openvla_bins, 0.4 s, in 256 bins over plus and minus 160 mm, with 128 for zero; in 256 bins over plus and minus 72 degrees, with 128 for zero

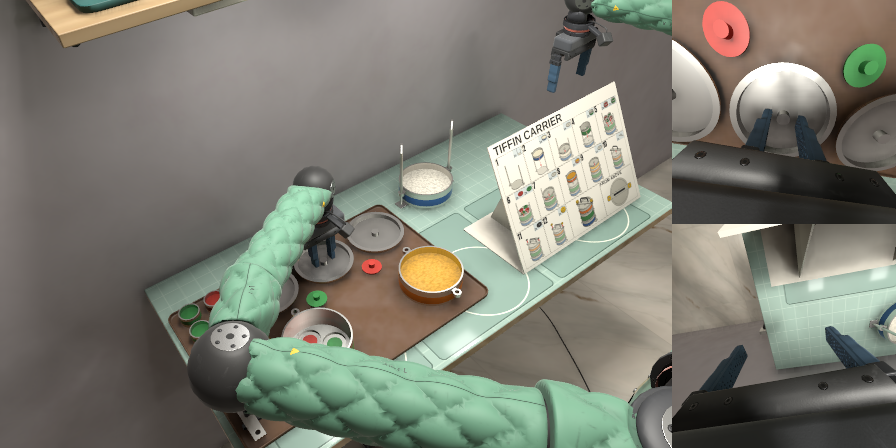R 580 -366 1392, 8 74 67, -78 46 -42, 110. L -30 77 1289, 8 74 67, -82 43 -38, 34. Base. Camera 946, -8 -74 -67

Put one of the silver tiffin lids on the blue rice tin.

128 128 128 128 128 128 255 128 131 131 128 128 128 0 128 128 128
